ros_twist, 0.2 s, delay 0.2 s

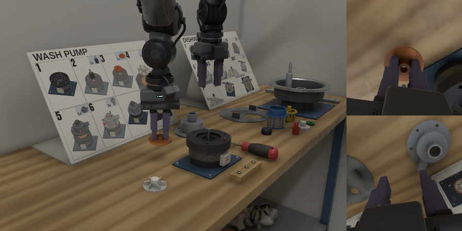R 562 -172 152, 0 0 -100, 39 92 0, 46. L 535 91 63, 1 0 -100, -72 -69 0, 19. Base. Camera -4 689 374, 61 -73 -31, -77 -64 0

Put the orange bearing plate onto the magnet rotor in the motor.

right_twist: {linear: {x: 0.000, y: 0.000, z: 0.000}, angular: {x: 0.00, y: 0.00, z: 0.00}}
right_gripper: {position: 0.046}
left_twist: {linear: {x: -0.177, y: -0.082, z: 0.105}, angular: {x: 0.00, y: 0.00, z: 0.00}}
left_gripper: {position: 0.000}
cmd_vel: {linear: {x: 0.000, y: 0.000}, angular: {z: 0.00}}
